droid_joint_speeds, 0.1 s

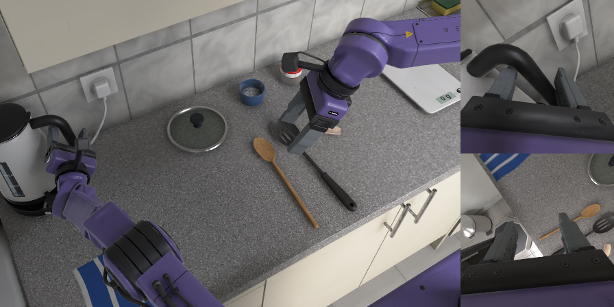R joints 138 35 62 108 112 66 -24, 474 -26 320, 18 40 -90, 91 -42 0, 66. L joints 97 14 3 44 -57 46 161, 835 325 160, 97 -23 -8, -23 -76 -61, 59. Torso joints 842. Camera 31 367 992, 53 -31 -79, -50 -87 0

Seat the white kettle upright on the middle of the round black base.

[-0.01, -0.02, 0.00, -0.02, 0.00, 0.00, 0.00, 0.30, 0.05, 0.00, 0.00, 0.10, 0.06, 0.13, -0.22, 0.43, 0.000]
